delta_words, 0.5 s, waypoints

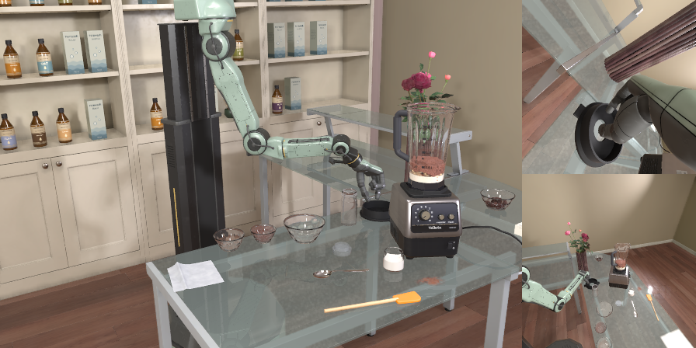R 433 712 1942, 15 95 -27, 87 0 49, 16, tips 19 31 149, 20 80 150, 8 53 90, -13 48 80. Camera 778, -1 29 96, 100 4 0

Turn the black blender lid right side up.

R left 1 down 28 away 1 tipaway 2 tipleft 1 open 1t500500500i500501500m500500499r500500500
